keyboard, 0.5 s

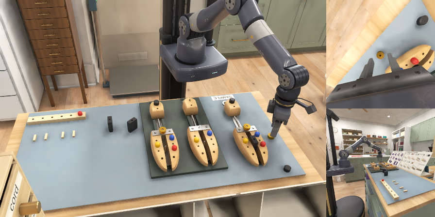R 413 708 733, 0 100 0, -36 0 -93, 42. Base. Camera 766, 1 64 77, 100 -1 0

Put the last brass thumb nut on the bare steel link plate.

> f2
